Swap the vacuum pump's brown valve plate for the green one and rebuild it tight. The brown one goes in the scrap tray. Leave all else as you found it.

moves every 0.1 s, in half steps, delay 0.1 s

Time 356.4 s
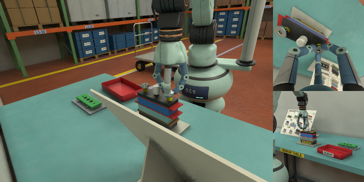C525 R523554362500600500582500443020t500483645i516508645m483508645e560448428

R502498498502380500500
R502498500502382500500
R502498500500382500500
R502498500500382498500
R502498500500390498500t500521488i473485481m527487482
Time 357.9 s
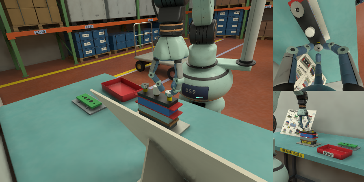C525 R524551361500600500591500458030t500477646i521511647m480511646e560447429

R500500500500618500500t500499500
R500500500500620500500i500501500
R500500500500618500500
R500500500500618502500
R500500500500618502500
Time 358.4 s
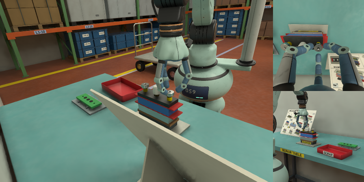C525 R524551361500600500502500400032t500476646i521512647m479512646e560447429

R500500500498618500500
R500500500498618500500
R500500500500618500500
R500500500500618500500
R500500500500618500500
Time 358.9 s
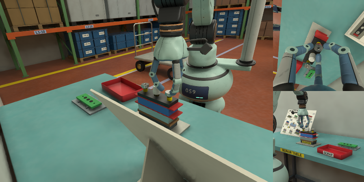C525 R524551361500600500411500455032t500476646i521512647m479512646e560447429

R500500500500616500500
R500500500500620502500
R500500500500618502500
R500500500498620500500
R500500500498618500500
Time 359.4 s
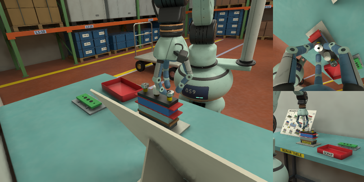C525 R524551361501600500428501569032t500476646i521512647m479512646e560447429

R500502500500614500500i499499500
R500512500500592500500t500504499i494496498m506497498
R500520500500570502500t500504500i496498500m504498500
R500514500500538502500t500504500i496498500
R500504500500512500500t500503501i501501501m498501501
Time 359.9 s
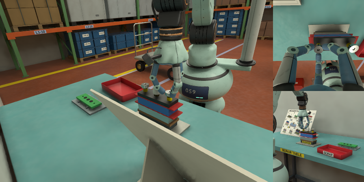C525 R524554361500600500483500599025t500479646i518510647m482510646e560448428

Rt500506498i491495496m508495496
R500500500t500517491i477487486m522487487
Rt500521488i473484481m526485483
hold
hold
R500498500500450500500t500521488i473484481m525485482
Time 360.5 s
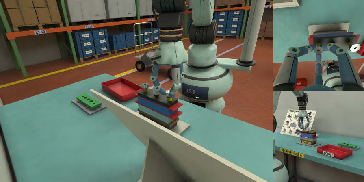C525 R524554361500600500484500599021t500481646i516510646m484510645e560448428

R500498500500400500500i473483480m526485482
R500498500500382500500t500523487i472481478m529485480
R500498500500384500500t500525484i470478474m532484476
R500498500500380500500t500527483i468477472m534483474
R500498500500382500500
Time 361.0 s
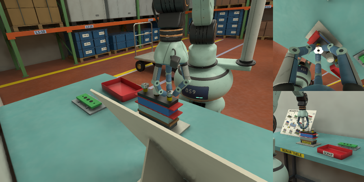C525 R524554361500600500407500536020t500482645i515511645m484508645e560448428

R500498500502382498500m534484474
R500498500502380498500
R500498500500380500500
R500498500500382500500
R500498498500384500500i469476472
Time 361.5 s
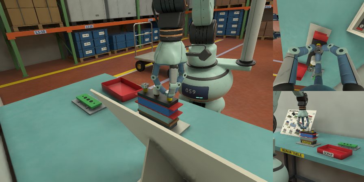C525 R524554362500600500427500432020t500482645i515511645m484508645e560448428

R500498498500380500500
R500498500500380500500
R500498500502380500500
R500498500502380500500i469476472m533485475
R502498500500382500500
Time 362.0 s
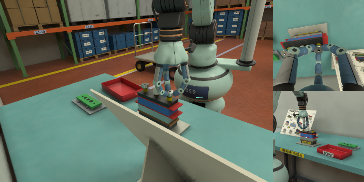C525 R523554361500600500540500408020t500482645i515510645m485509645e560448428

R502498500500380498500
R502498500502380500500
R500498500502382500500
R500498500500380500500
R500498500500380500500
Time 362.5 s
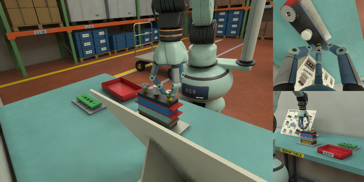C525 R523554361500600500599500485020t500482645i516510645m485509645e560448428

R500498500500382500500
R500498500500384500500
R500496502500388500500t500521488i474482481m526488483
R500494500500430500500t500507497i491492495m510495496
R500490500500480500500t500499500i501500500m499500500
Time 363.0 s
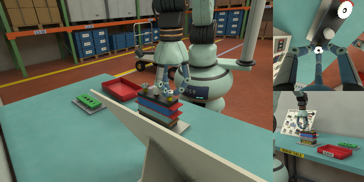C525 R524553361500600500569500573021t500482645i516510646m485509645e560448428

R500484500500522500500t500497500i502501500m498501500
R500482500500552500500
R500490502500584500500t500499500
R500498500500606500500t500498500i502501500m498501500
R500500500500616500500t500498501m497502501
